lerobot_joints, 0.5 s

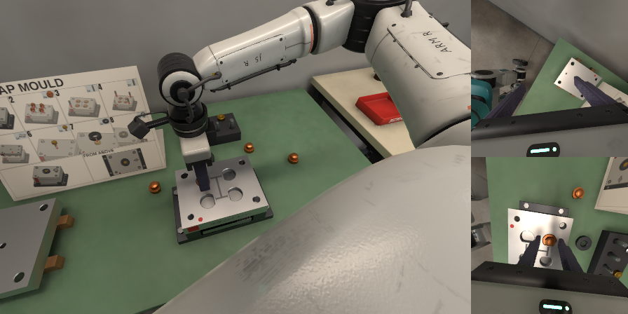R joints 101 36 -107 110 -85 77 0, 413 -135 106, -1 0 -100, 95 -30 0, 47. L joints 150 65 -133 115 115 -93 -27, 370 330 271, 0 0 -100, 93 36 0, 128. Torso joints 362. Base. Head -34 50. Camera 133 -43 526, 53 -36 -77, -56 -83 0
{"right_j1.pos": 101.1, "right_j2.pos": 35.8, "right_j3.pos": -107.4, "right_j4.pos": 110.5, "right_j5.pos": -84.9, "right_j6.pos": 77.1, "right_j7.pos": 0.5, "right_grip.pos": 36, "left_j1.pos": 149.7, "left_j2.pos": 65.2, "left_j3.pos": -132.5, "left_j4.pos": 115.2, "left_j5.pos": 115.3, "left_j6.pos": -93.2, "left_j7.pos": -26.9, "left_grip.pos": 100, "t1.pos": 361.8, "forward.pos": 0.0, "left.pos": 0.0, "turn_left.pos": 0.0, "pan.pos": -34.3, "tilt.pos": 50.4}

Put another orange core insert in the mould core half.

{"right_j1.pos": 105.0, "right_j2.pos": 46.3, "right_j3.pos": -106.7, "right_j4.pos": 115.0, "right_j5.pos": -82.8, "right_j6.pos": 80.9, "right_j7.pos": 8.0, "right_grip.pos": 36, "left_j1.pos": 149.7, "left_j2.pos": 65.2, "left_j3.pos": -132.5, "left_j4.pos": 115.2, "left_j5.pos": 115.3, "left_j6.pos": -93.2, "left_j7.pos": -26.9, "left_grip.pos": 100, "t1.pos": 361.8, "forward.pos": 0.0, "left.pos": 0.0, "turn_left.pos": 0.0, "pan.pos": -34.2, "tilt.pos": 50.4}
